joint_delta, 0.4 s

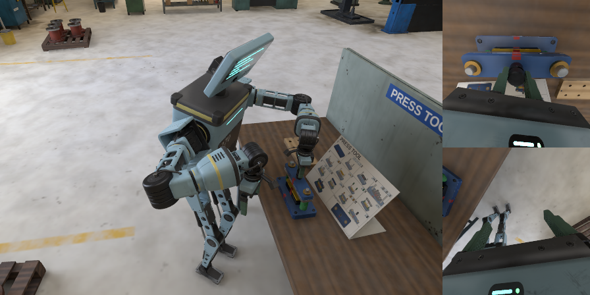R joints 130 73 -102 121 107 -100 49, 345 -350 314, 0 1 -100, 0 -100 -1, 110. L joints 95 20 -87 96 86 -91 -80, 444 49 173, 0 0 -100, -41 91 -1, 31. Torso joints 508. Base. Camera 583 -1029 1087, -37 71 -60, 89 46 0

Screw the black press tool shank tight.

R500500500501500500501500 L506500491501506507078494 B500500500
